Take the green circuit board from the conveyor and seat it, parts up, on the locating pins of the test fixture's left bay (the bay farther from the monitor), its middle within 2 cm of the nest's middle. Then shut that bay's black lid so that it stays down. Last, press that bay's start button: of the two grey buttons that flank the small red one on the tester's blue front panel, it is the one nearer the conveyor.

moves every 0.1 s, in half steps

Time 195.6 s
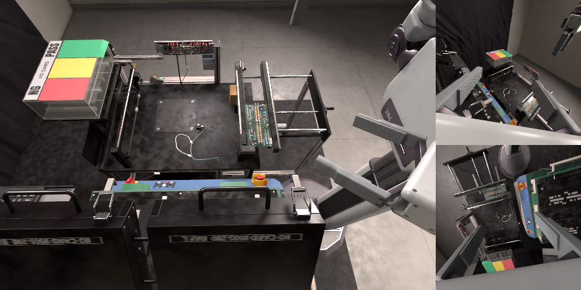C563 R543585385500600500501500400104e605524370 L545579294432529568572509568104e599592197

R503500503 L503498503
R495510506499500501500
R479524511
R461544519496498502500
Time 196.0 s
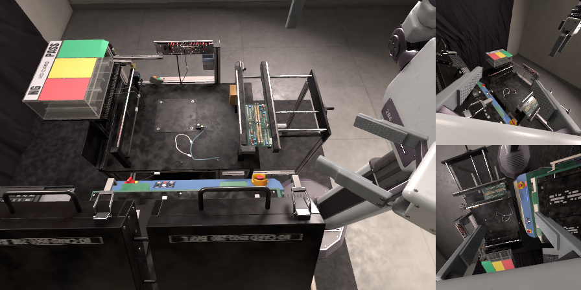C563 R540589385499600499501499400104e603525369 L545579294432529568572509568104e599592197

R443562524494498503500
R433576529495498506500
R428582529496496507500
R428586529496496510500
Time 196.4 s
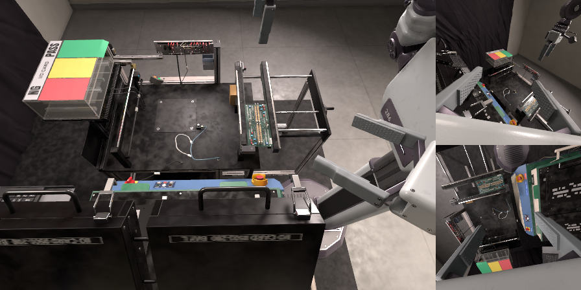C563 R526604391497600495503496400104e589532368 L545579294432529568572509568104e599592197

R429586530496494510500e431544508
R431586529499494513500e432548509
R431586529501494514460e428558502
R431588529501492514460e428566499
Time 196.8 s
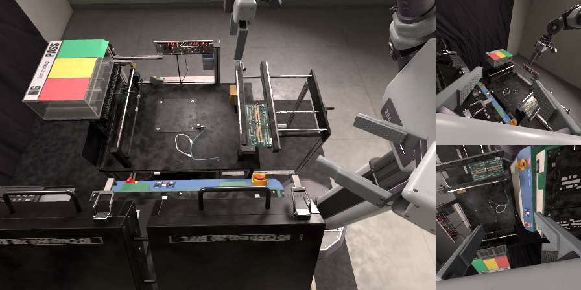C563 R511623397489599494508495400101e575542369 L545579294432529568572509568104e599592197

R431588529501492514460e429570501
R432590527502492515460e434574502
R433592529504492517460e436580502
R433592529505492518460e442582504
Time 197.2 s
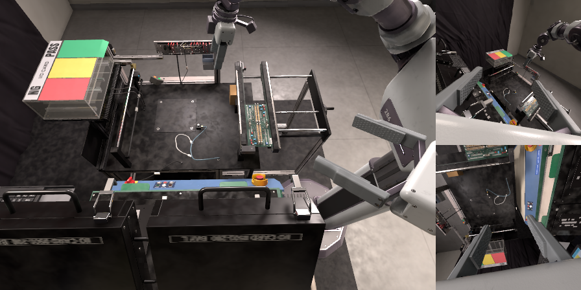C563 R497641402480598495514498401067e561556370 L545579294432529568572509568104e599592197

R438592530505490518464e445588504
R439594531507488519500e449590505
R439594531509486519500e454596507
R441594530511482521500e461596508
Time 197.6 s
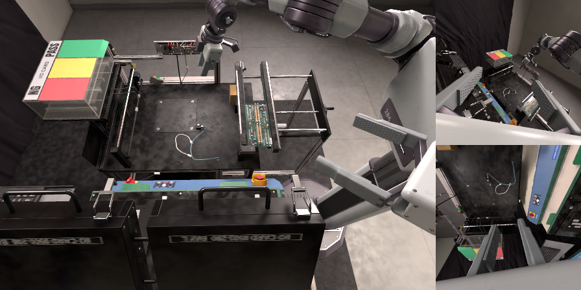C563 R484661408469595498523506403036e551574371 L545579294432529568572509568104e599592197

R443598530512478522500
R446598532515474522500e471612506
R451598534520470523500e473638500
R455602532524460524500e484660497 Le497502500
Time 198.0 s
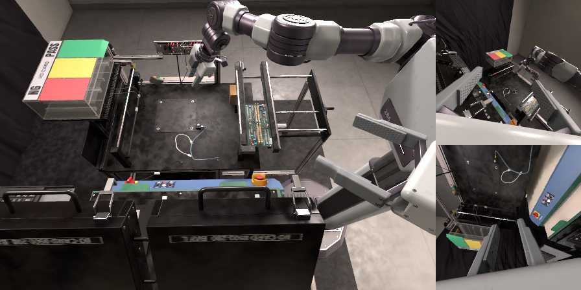C563 R472681414455590501540521411036e545596372 L545579294432529568572509568104e599592197

R459602528528450523500e499670499
R467600524534440522500e515676508
R478600521538430521500e530672511
R488592519541424521500e542656519
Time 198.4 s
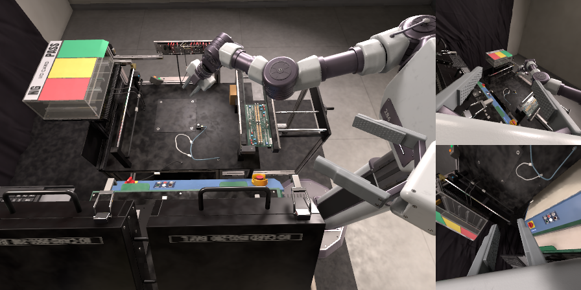C563 R466702419443582500568547444036e547630373 L545579294432529568572509568104e600592197

R497582516541422518500e548636527
R506570511542422513500e553618531
R513562509543422512500e553600537
R519556509544422511500e551584538
